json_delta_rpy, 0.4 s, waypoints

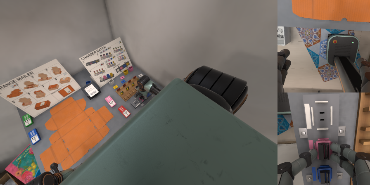R 372 -346 43, 5 -1 -100, 100 1 5, 24, tips 0 -21 145, 12 21 147, -12 20 147. L 250 269 141, 0 0 -100, 0 -100 0, 126, tips 0 75 145, 12 -74 147, -12 -74 147. Base. Camera 99 -47 816, 36 -35 -86, -69 -72 0

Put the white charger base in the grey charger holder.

{"right": {"position": {"x": 13.7, "y": -6.2, "z": 32.3}, "grip": 0.41, "thumb": {"thumb_x": 0.0, "thumb_y": -14.0, "thumb_z": 0.0}, "index": {"index_x": 0.0, "index_y": 13.0, "index_z": 0.0}, "middle": {"middle_x": 0.0, "middle_y": 14.0, "middle_z": 0.0}}, "left": {"position": {"x": 0.3, "y": -0.6, "z": 0.1}}, "base": {"forward": 0.0, "left": -0.1, "turn_left": 0.0}}
